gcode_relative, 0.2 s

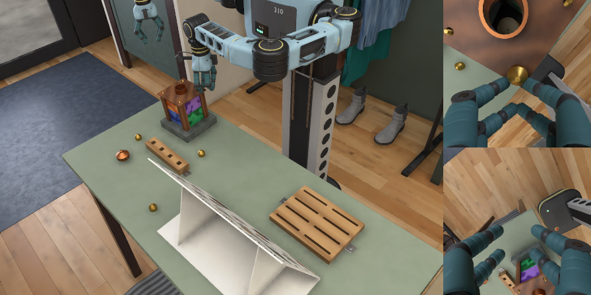R 341 -413 252, 0 0 -100, -87 50 0, 34, tips 18 -25 132, 19 26 131, -19 25 131, -19 -25 131. L 343 -94 166, -1 2 -100, -82 -58 0, 14, tips 19 14 130, 19 -17 131, -19 -6 127, -19 6 127. Base. Camera 989 816 895, -44 -59 -67, -75 66 -10

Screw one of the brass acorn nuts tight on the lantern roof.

T1 G91 G1 X0.5 Y0.9 Z0.2 A0.0 B0.0 C0.0 S33.9
T2 G91 G1 X8.4 Y2.2 Z-0.2 A-0.4 B0.0 C-25.3 S0.0
M100 (base) 0.0 0.4 0.0
